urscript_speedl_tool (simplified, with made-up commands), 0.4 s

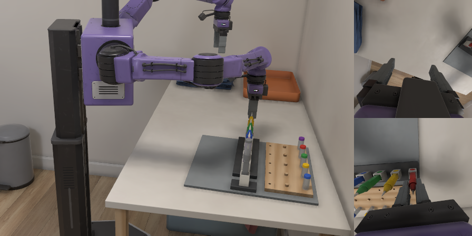R 303 574 1460, 0 100 0, 10 0 100, 20. L 198 404 1794, 0 100 0, 11 0 -99, 94. Base. Camera 1506, 1 38 92, 100 -4 0

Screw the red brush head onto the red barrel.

right: speedl(in_tool([0.001, -0.001, -0.001, 0.01, 0.00, 1.95]), a=5)
right: rq_move(254)
left: speedl(in_tool([0.000, 0.000, 0.000, 0.00, 0.00, 0.00]), a=5)
left: rq_move(0)
set_base([0.000, 0.000, 0.000])
